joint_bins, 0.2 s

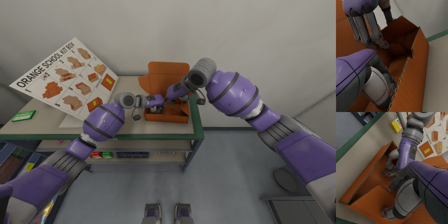R joints 66 29 -52 106 51 -80 -32, 497 -53 984, 34 -26 -91, 17 96 -21, 45, tips 15 15 125, 21 74 125, 4 74 125, -12 74 121. L joints 43 25 -33 92 65 -53 -36, 509 28 903, 16 -28 -95, -47 82 -32, 0, tips 21 -44 80, 19 -40 121, 6 -44 75, -10 -40 66. Torso joints 497. Base. Head 0 52. Camera 121 -1 1384, 62 0 -79, 0 -100 0

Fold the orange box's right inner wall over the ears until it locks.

128 128 128 128 128 128 128 109 128 128 128 128 128 128 128 128 128 128 128 128 128 128 128 128 128 128 128 0 128 128 128 129 129 127 128 128 128 128 128 128 128 128 128 128 128 128
